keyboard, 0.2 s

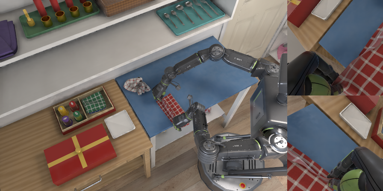R 65 1362 846, 10 99 6, -82 12 -56, 0, tips 13 42 125, 22 51 126, 4 50 125, -13 47 122, -27 49 109. L 174 1365 653, 10 99 2, 98 -10 16, 0, tips 15 -39 125, 21 -52 126, 4 -47 125, -13 -47 122, -27 -49 109. Base. Camera 2206, -3 84 54, 100 4 0

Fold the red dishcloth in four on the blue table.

R> a3 f12 s2 l1 L> a3 f11 s1
